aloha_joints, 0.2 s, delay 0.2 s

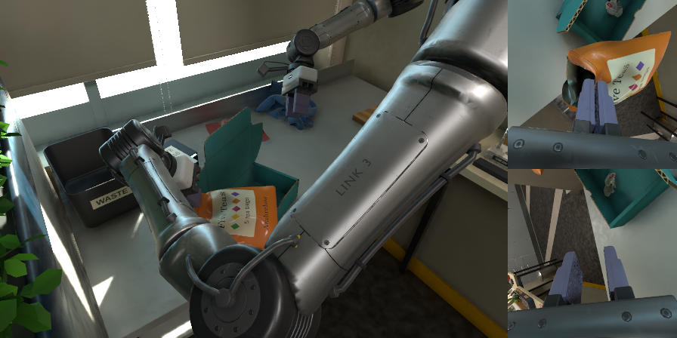R joints 59 39 -92 101 107 -51 -10, 402 -62 220, -33 64 -69, 68 -35 -64, 29. L joints 18 49 -27 98 82 -90 -36, 420 317 204, -18 -47 -86, -83 -40 39, 2. Torso joints 541. Camera 46 661 683, 43 -64 -64, -83 -56 1
[0.306, 0.860, -0.476, 1.714, 1.425, -1.567, -0.624, 0.02, 1.036, 0.680, -1.599, 1.761, 1.873, -0.898, -0.168, 0.30, 0.541]

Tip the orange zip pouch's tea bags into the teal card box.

[0.380, 0.879, -0.550, 1.643, 1.180, -1.454, -0.987, 0.00, 1.155, 0.580, -1.664, 1.733, 1.611, -0.978, -0.271, 0.30, 0.541]
